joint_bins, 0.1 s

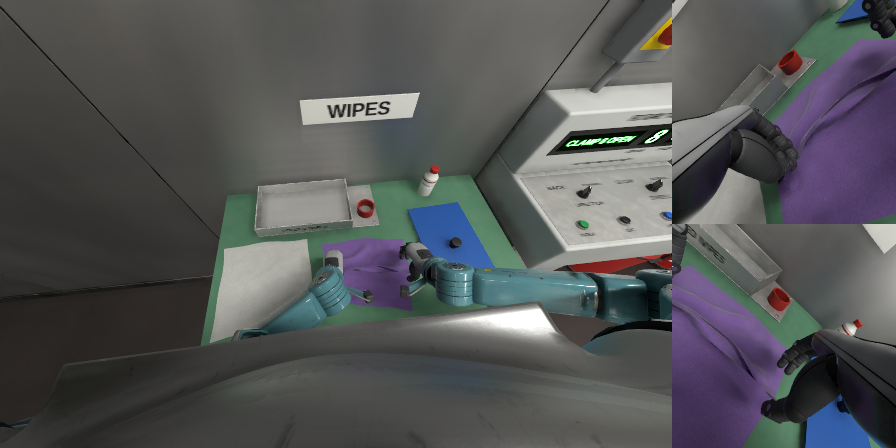R joints 22 59 -78 122 -9 -65 92, 305 -244 44, 1 0 -100, 100 -8 1, 50, tips 15 15 124, 24 79 125, 7 79 125. L joints 8 3 -61 94 -26 -73 61, 320 -34 21, 1 0 -100, -100 8 -2, 0, tips 16 -42 122, 23 -50 124, 7 -54 124. Torso joints 465. Base. Head -7 58. Camera 94 -8 667, 52 -6 -85, -12 -99 0

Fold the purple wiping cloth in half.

127 124 128 123 127 129 128 131 128 128 128 128 128 128 128 128 128 128 128 128 128 128 128 128 0 128 128 128 128 128 128 128 128 128 128 128 128 128 128 128
